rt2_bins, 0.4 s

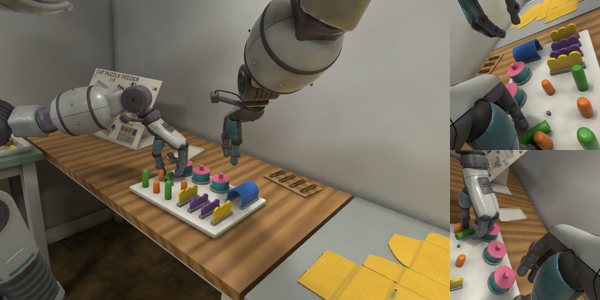R 397 -423 155, 1 0 -100, 84 54 1, 31, tips 22 33 154, 34 83 155, 9 84 155. L 417 -209 39, 0 0 -100, -28 96 0, 13, tips 22 -34 153, 23 -81 155, 9 -54 93. Base. Camera -370 -705 473, 87 35 -35, 40 -91 8

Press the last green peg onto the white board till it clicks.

0 128 128 128 128 128 128 189 128 128 128 128 128 128 128 128 128 128 128 128 128 128 128 249 128 125 128 129 134 128 128 128 128 128 128 128
